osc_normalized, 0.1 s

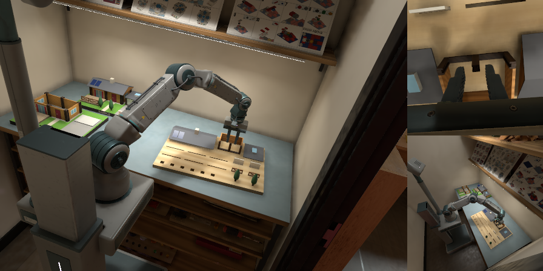R 599 -348 85, 0 0 -100, -8 100 0, 29. Base. Camera -570 -437 854, 82 17 -55, 29 -94 15

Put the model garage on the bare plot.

[0.000, -0.001, -0.026, 0.001, 0.000, 0.014, 0.47, 0.000, 0.000, 0.000]
